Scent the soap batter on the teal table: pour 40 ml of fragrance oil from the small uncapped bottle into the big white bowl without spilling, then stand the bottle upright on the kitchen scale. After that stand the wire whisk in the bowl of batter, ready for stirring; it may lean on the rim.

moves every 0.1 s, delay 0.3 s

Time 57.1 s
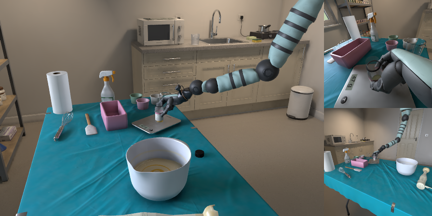C522 R501634566441574468453500588040t515518624i523573626m505573625r488543556l472540551e622572538

Ri501509500m500509500r500499506l501497506
Rr500499506l500499505
Rt500499500i500502500r500499505l500500504
R501499501r500499504
R506492504
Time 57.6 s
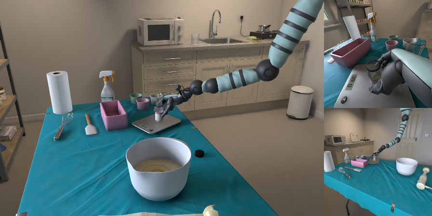C522 R501634566441574468453500588059t515510624i524584626m505583625r488542561l473537556e622572538

R512484507
R520477511
R523470513
R521463513501496499500
R513457512503491497500
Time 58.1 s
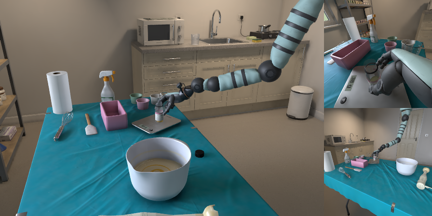C522 R505629568441574468453500588061t515509624i524584626m505584625r489540566l473538559e628574537

R498454509506485494500
R484452505509480492500
R476452503510477491500
R475455501510476491500
R476458501509477491500
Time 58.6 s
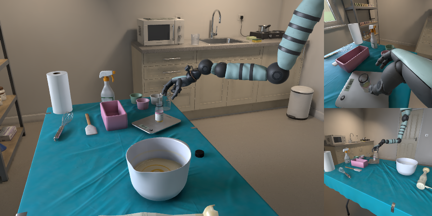C522 R511608574452580465439498579061t515509624i524584626m505584625r489540566l473538559e628574542

R478463501508480492500
R484472501506485494500
R489481499504489495500
R495491499502494497500
hold
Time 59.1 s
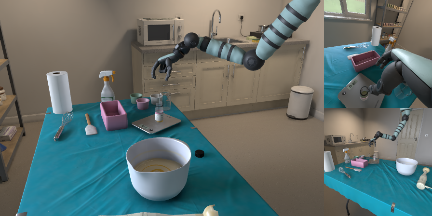C522 R501587575477591466414498551061t515509624i524584626m505584625r489540566l473538559e609562556

hold
hold
hold
hold
B501498501
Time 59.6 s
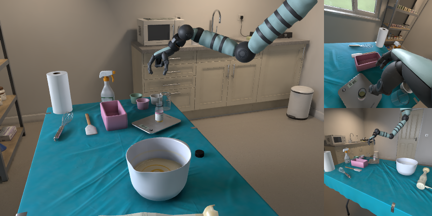C522 R499582575485593468409500542061t515509624i524584626m505584625r489540566l473538559e602556561

B503493505
B507486511
B511478517
R499499500 B515470522
B518463526
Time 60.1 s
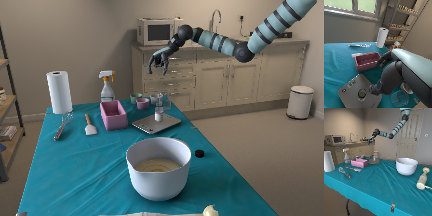C522 R497582574485593467409500542061t515509624i524584626m505584625r489540566l473538559e599556562

B522458531
B525453535
B527448538
B529445541
B531442543
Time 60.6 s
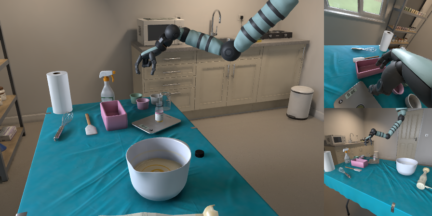C522 R478582574488593466405500532061t515509624i524584626m505584625r489540566l473538559e579556573

B532440545
B532439546
B532439546
B532440545
B531442543
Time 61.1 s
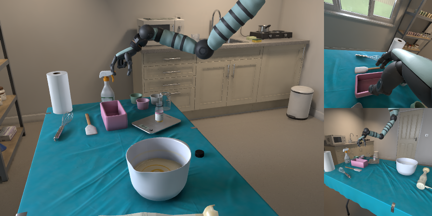C522 R447582569494593465401500517061t515509624i524584626m505584625r489540566l473538559e547556585

B530444541
B527448539
B525452536
B522458532
B519464527
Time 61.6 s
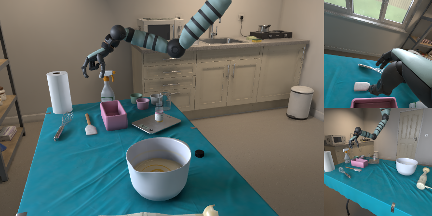C522 R417582559500593464400500500061t515509624i524584626m505584625r489540566l473538559e513556591

B515470522
B511477517
B508484512
B504491506
R500500500
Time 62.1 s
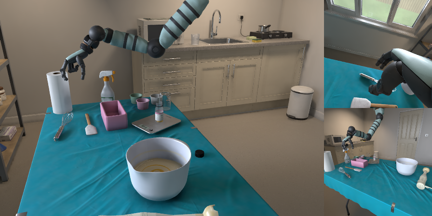C522 R398582550504593464401500489061t515509624i524584626m505584625r489540566l473538559e493556592

hold
hold
hold
hold
R500502500
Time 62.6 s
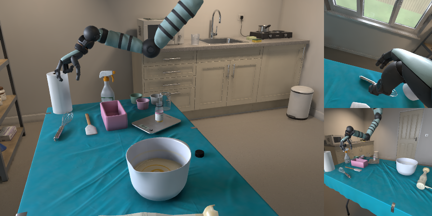C522 R396582548505593464401500488061t515509624i524584626m505584625r489540566l473538559e490556592

R500506500e500506500
R500513500e499513500
R500519500e500519500
R500524500e502522500
R500526500e503523499
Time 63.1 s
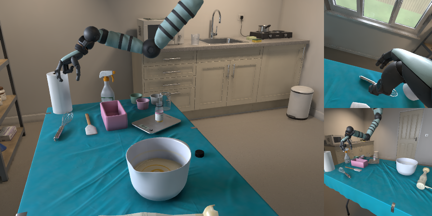C522 R396584548504593464401500488061t515509624i524584626m505584625r489540566l473538559e491559592

R500523500e501521500
R500519500e500520500
R500519500e500520500
R500520500e500520500
R500520500e500520500
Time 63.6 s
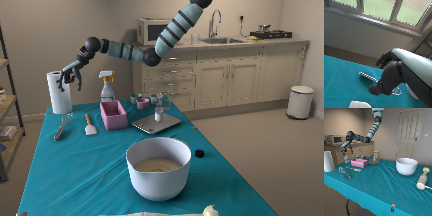C522 R396597548505593464401500487061t515509624i524584626m505584625r489540566l473538559e491570592

R500519499e500520500
R500519500e500520500
R500519500e500520500
R500520500e500520500
R500519500e499520500
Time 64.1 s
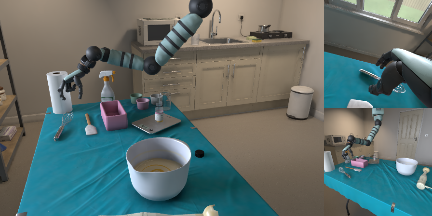C522 R396608548504593464401500488061t515509624i524584626m505584625r489540566l473538559e491581592

R500515500e497518501
R500507500e497511501
hold
hold
hold
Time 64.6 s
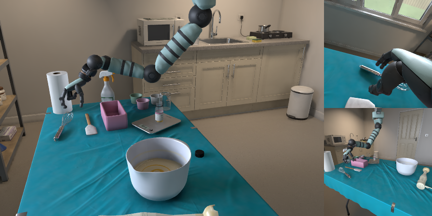C522 R396617548504593464401500488061t515509624i524584626m505584625r489540566l473538559e490591592

hold
R500501500
R496499500t500503500i500499500m500499500
R488495500500501500500t501507500i500497500m500497500r500500499l500500499
R477492500500502500500t500501500i500499500m500499500r500500501l500499500
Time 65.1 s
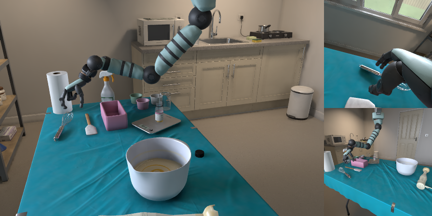C522 R396617548504593464401500488061t515509624i524584626m505584625r489540566l473538559e490591592

R467493499500503500500
R466502498500503500500r500500501l500500501
R474517496500503500500
R485530496
R494534495
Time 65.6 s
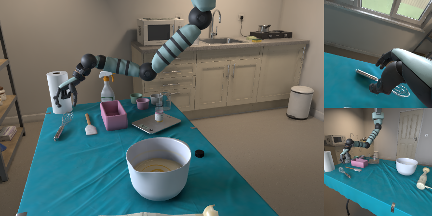C522 R384614548504593464400500491057t515511624i524583626m505583625r489540566l473537559e482583590

R499530496
R501524497
R501516498
hold
hold
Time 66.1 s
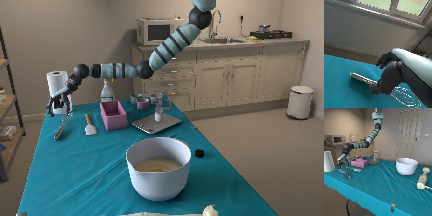C522 R378629546503593464400501492058t515511624i524583626m505583625r489540566l473538560e483583587

hold
hold
R500509499t500504500i500497500m500497500
R499517498t500505500i499493500m500495500
R500521497t500505500i500495500m500495500
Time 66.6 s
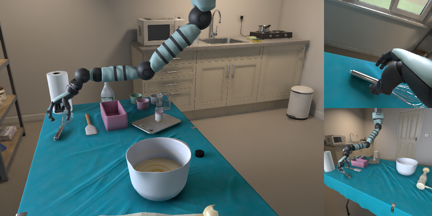C522 R379632545503593464400500493058t515511624i524583626m505583625r489540566l473538560e483584586

R499521497t500504500i500495500m500495500
R500521497t500504500i500496500m500495500
R500517497t500504500
R500510498t500501500i500499500m500499500
Rt500506499i500496499m500497499r500500499l500500499
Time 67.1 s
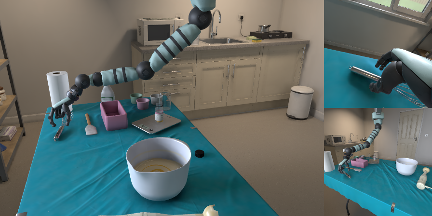C522 R378642544503593464400501493046t515516624i523577626m505577625r489540566l473538560e482583585

Rt500501500i500499500m500499500r500499500l500500499
Rt500503500i500498500m500498500
Rt500500501l500500501
Rt500504500i500496500m500496500l500500501
R500501500t500505500i500495500m500495500r500501500
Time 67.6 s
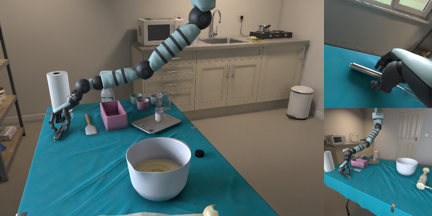C522 R378645543503593464400500493037t515521624i523573625m505573625r489540566l473538559e482582584

Rt500505500i500495500
Rt500505500i500495500m500495500
Rt500504500i500495500m500495500
Rt500505500i500495500m500495500
Rt500505500i499495500m500495500
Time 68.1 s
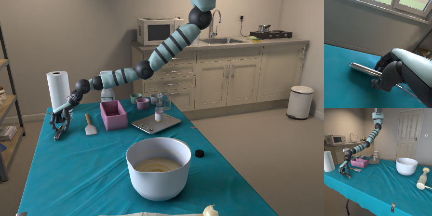C522 R378646543503593464400500493027t515526624i522568625m505568625r489540566l473538560e482582584

Rt500504500i499494500m500495500
Rt500500499i500499500m500495500
Rt501509497i500496498m500497498r500500499l500500499
Rt502518494i499493497m500494497r500500497l500500497
Rt503525491i499489496m500492495
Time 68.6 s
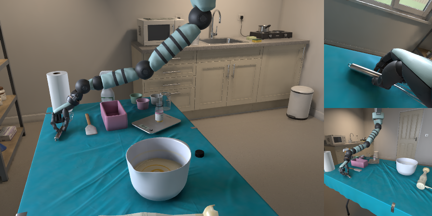C522 R378645543503593464400500493017t515530625i522562626m505562626r489540566l473538560e482582584

Rt502523492m500491496r500500497
Rr500500497l500500498
Rl500500498
Rr500500497l500500498
Rr500500497l500500498
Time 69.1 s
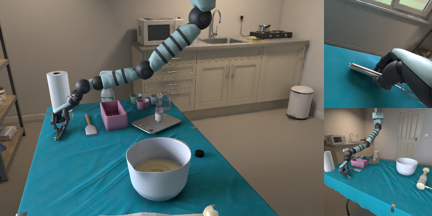C522 R378646543503593464400500493014t515532624i522561625m505561625r489540563l473538557e482582584

hold
Rr500501497l500501498
hold
R500498500
R501489499m500490495r500501499l500501498
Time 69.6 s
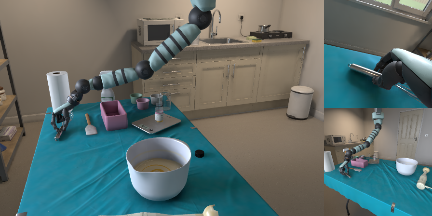C522 R378646543503593464400500493014t514532624i522561625m505561625r489540559l473538554e482582584

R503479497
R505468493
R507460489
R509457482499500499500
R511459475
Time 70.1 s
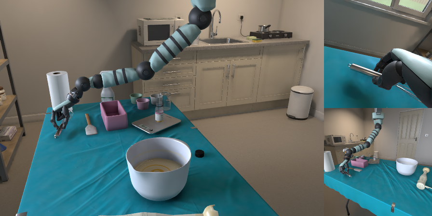C522 R379641543503593464400500493014t514532624i522561625m505561625r488542556l472539551e483584585

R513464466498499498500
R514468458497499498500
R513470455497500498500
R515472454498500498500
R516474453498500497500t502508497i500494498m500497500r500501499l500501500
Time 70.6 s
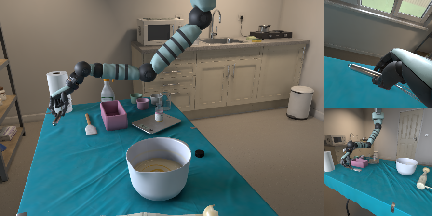C522 R385618529505592462400502492014t514532624i522561625m505561625r488542556l472539551e485584578

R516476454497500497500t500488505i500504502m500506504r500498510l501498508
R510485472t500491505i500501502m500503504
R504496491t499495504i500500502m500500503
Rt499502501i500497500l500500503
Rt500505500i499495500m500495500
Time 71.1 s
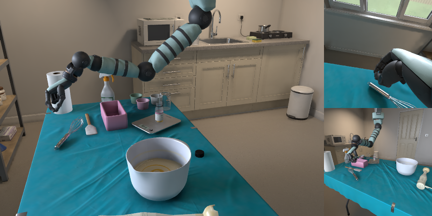C522 R393603504508590457400505493000t516542622i521556624m505555623r489541560l473538555e484580567

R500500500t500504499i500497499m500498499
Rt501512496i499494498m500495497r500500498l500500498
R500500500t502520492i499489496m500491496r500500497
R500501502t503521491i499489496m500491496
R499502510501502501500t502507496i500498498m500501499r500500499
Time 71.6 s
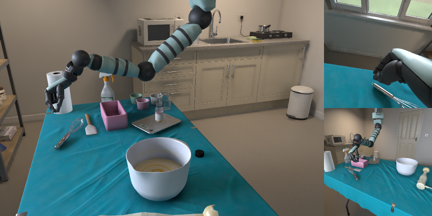C522 R394603503508590457400506493000t515542624i521553625m505552625r489540566l473538560e484580567

R499504520502505501500t501485501i501513501m500515501r500500502l500500501
R498507531503507502500t500473502i502521501m500521502l500500502
R497511539503509502500t500472502i502518501m500524502r500500502
R497519541504509502500i501514499
R497525536504508502500
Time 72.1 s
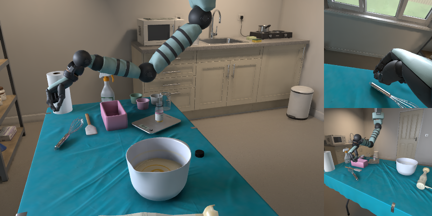C522 R393604508506591458400505496000t515544622i521555625m505554624r489540564l473537558e486582569

R499532524503506502500t500498500
R499536513502504502500i500502500
R499536503
R498533498
R499527497
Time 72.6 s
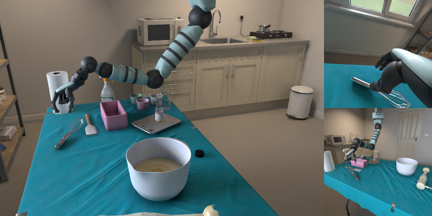C522 R392615527497593463401501511046t515516625i523576625m505577626r489540566l473537560e495592573

R500519497
R500510498
hold
hold
R500501500t500502500m500499500
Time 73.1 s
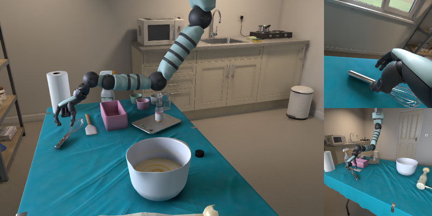C522 R391631527496593464401500512046t515516625i523577625m505578626r489540566l473537560e498594573

R500508498500501500500t500504500i500497500m500496500
R500516496t500507499m500497499
R500520493t500502500i500499500m500498500
R500522493t500502500i500499500m500499500
R500521494500501500500t500499500i500499500
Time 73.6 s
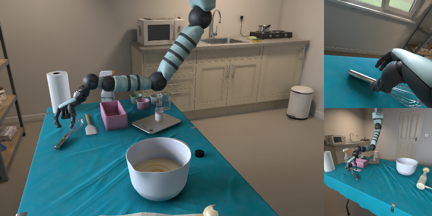C522 R391635526495593464401500513042t515519625i523576625m505575626r489540566l473537560e498594572

R500518495t500499500
R500510497
hold
hold
hold
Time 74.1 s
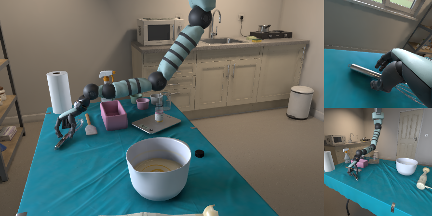C522 R391645523495593464401500514039t515520624i523574625m505574625r489540566l473537560e498593570

Rt500502500i500499500m500498500
R500501500t500505500i500495500m500495500
Rm500495500
Rt500505500i500496500m500495500
Rt500504500i500496500m500495500
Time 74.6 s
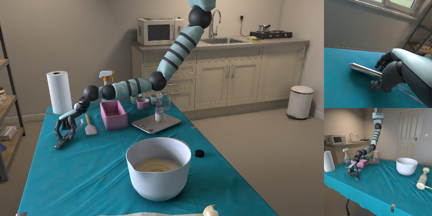C522 R391645523495593464401500514038t515521624i523573625m505573625r489540566l473537560e498593570

Rt500504500i500496500m500495500
Rt500504500i500496500m500494500
Rt500505500i500495500m500494500
Ri500496500m500494500
Rt500499500i500495500m500499500
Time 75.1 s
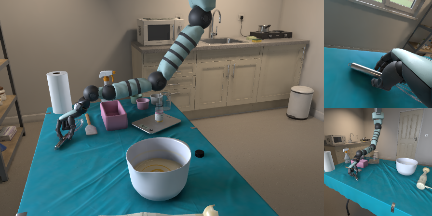C522 R391646523495593464401500514023t515528624i522566625m505565626r489540566l473537560e498593570

Rt500499500i500495500m500500499
Ri500497500
Rt501512497i500498499m500494498r500500499l500500499
Rt502521494i500494498m500490497r500500497l500500497
hold
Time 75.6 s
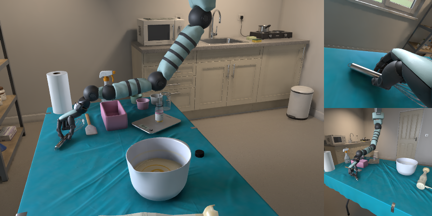C522 R391645523495593464401500514018t515528625i522561626m505562626r489540566l473537560e498593570

Rt501517495i499493497m500490496r500500497
Ri499492497r500500497l500500498
Rt501517494m500489495l500500498
R500499499t501518494r500500497l500500498
R501491499t502519494r500501497l500500498
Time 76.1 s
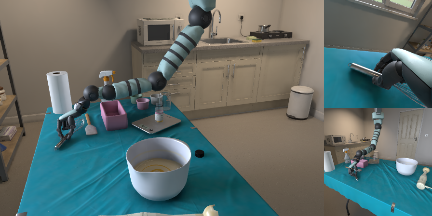C522 R391645523495593464401500514015t515531624i522561625m505561626r489540563l473537557e498593570

R503480497m500489495l500501498
R505468494t502520494r500501497l500501498
R506461491t502520493i499492497r500501498l500501498
R507458485499499499500t502522492i499491497m500487494
R509459478t502523492i499490497r500501499l500501499
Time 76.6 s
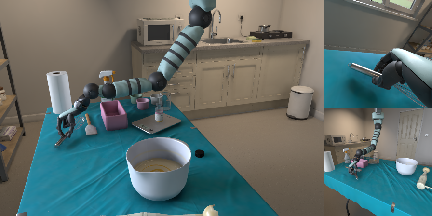C522 R392640522495593464401500514014t515531624i522560625m505560626r488541558l473538553e499594570

R510462470498499499500r500501499l500501499
R511466463498499499500
R511469460498499498500
R512470456497498498500
R513472456497498498500
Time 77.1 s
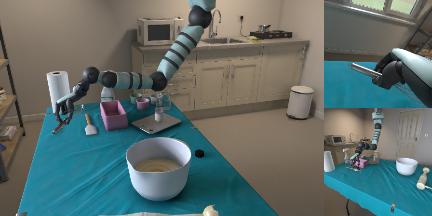C522 R397618510496592462401501513014t515531624i522560625m505560626r488543556l472539551e498590561

R515474456497498498500
R518476455497498498500
R520479456497498498500
R523482456497498498500
R526485457497498497500
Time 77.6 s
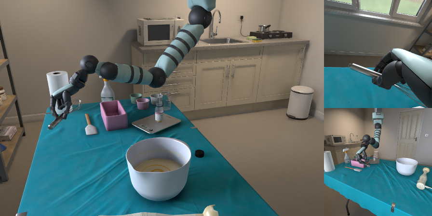C522 R404602486501590457401506509014t515531624i522560625m505560626r488543555l472540551e497580547

R529488457496498497500
R530491457496498498500
R532495459496498498500
R534497460496498498500
R536498461496498498500
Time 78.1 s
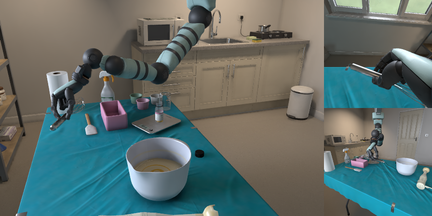C522 R417594464506587452401510506014t515531624i522560625m505560626r488543555l472540551e500574536

R537499461496498498500
R538499463496498497500m500486493l500501500
R539499465496498497500
R540498466496498498500
R542498467496497498500
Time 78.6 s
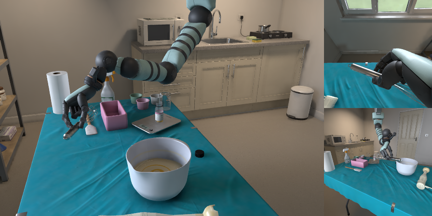C522 R438593439512583445401515501014t515531624i522560625m505560626r488543555l472540551e511571526

R543497470496497498500
R544496472496498498500
R546495474496498497500
R548495476496498497500
R548495478497498498500
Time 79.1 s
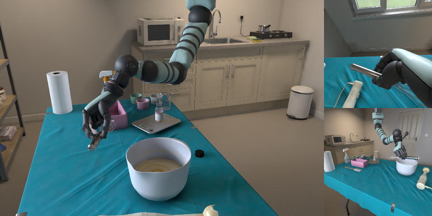C522 R461591421518578440402519495014t515531624i522560625m505560626r488543555l472540551e521570520

R548494480497498498500
R546494482497498498500
R543495484497499498500
R533496488498499499500
R522497492498499499500
